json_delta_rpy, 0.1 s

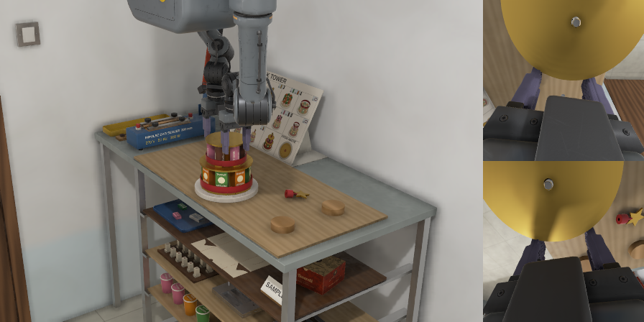R 237 109 185, 0 -1 -100, 99 -17 0, 61. L 259 254 185, 1 1 -100, -99 17 -1, 61. Base. Camera -848 -1490 935, 53 76 -38, 82 -57 1

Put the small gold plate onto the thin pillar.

{"right": {"position": {"x": -0.1, "y": -3.6, "z": 0.0}}, "left": {"position": {"x": 0.6, "y": 4.4, "z": 0.0}, "grip": 0.64}}
